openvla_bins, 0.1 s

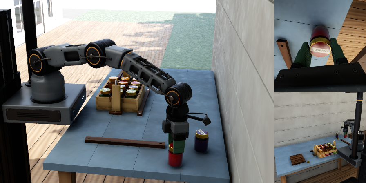R 134 186 1289, -1 94 34, 20 34 -92, 47. Base. Camera 1492, 1 -94 -34

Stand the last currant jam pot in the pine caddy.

125 118 133 128 129 129 107 128 128 128
